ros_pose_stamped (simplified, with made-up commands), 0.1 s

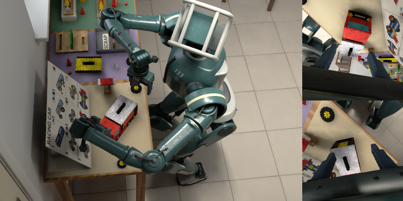R 271 0 199, 0 0 -100, -72 70 0, 80. L 472 154 186, -40 -41 -82, 73 -69 -1, 70. Base. Camera 482 970 1673, -14 -51 -85, -98 22 3
right_pose: {position: {x: 0.2705, y: 0.0004, z: 0.1995}, orientation: {x: -0.390, y: 0.921, z: -0.001, w: 0.002}}
right_gripper: {position: 0.0804}
left_pose: {position: {x: 0.4721, y: 0.1540, z: 0.1857}, orientation: {x: 0.876, y: 0.379, z: -0.276, w: 0.114}}
left_gripper: {position: 0.0701}
base: {forward: 0.0000, left: 0.0000, turn_left: 0.000}

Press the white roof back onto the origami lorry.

right_pose: {position: {x: 0.2668, y: -0.0008, z: 0.2007}, orientation: {x: -0.391, y: 0.921, z: 0.000, w: -0.002}}
left_pose: {position: {x: 0.4722, y: 0.1541, z: 0.1855}, orientation: {x: 0.876, y: 0.380, z: -0.276, w: 0.114}}
